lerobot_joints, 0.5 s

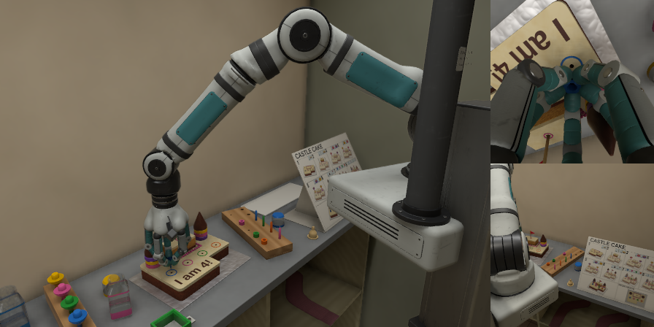R joints -63 52 84 0 43 32, 337 548 943, 1 0 -100, 85 52 1, 12, tips 0 -14 146, 13 -4 146, 9 12 145, -8 11 146, -14 -5 144. Torso joints 809. Camera -439 674 1441, 87 -37 -31, -40 -92 -1
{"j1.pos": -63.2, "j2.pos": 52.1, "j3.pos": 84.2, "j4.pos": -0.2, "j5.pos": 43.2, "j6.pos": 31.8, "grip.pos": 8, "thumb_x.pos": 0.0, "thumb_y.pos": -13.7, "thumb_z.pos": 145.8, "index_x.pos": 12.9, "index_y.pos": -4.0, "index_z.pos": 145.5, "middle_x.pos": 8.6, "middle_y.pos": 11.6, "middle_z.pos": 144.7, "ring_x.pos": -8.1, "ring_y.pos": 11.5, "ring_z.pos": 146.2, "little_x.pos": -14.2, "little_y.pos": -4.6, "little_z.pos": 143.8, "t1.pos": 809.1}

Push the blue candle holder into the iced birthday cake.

{"j1.pos": -63.2, "j2.pos": 54.5, "j3.pos": 83.6, "j4.pos": -0.2, "j5.pos": 41.4, "j6.pos": 31.8, "grip.pos": 0, "thumb_x.pos": 0.0, "thumb_y.pos": -2.1, "thumb_z.pos": 139.4, "index_x.pos": -2.9, "index_y.pos": -1.6, "index_z.pos": 135.7, "middle_x.pos": -0.7, "middle_y.pos": 1.4, "middle_z.pos": 137.0, "ring_x.pos": 4.4, "ring_y.pos": -3.8, "ring_z.pos": 134.2, "little_x.pos": -3.3, "little_y.pos": -0.2, "little_z.pos": 136.9, "t1.pos": 809.1}
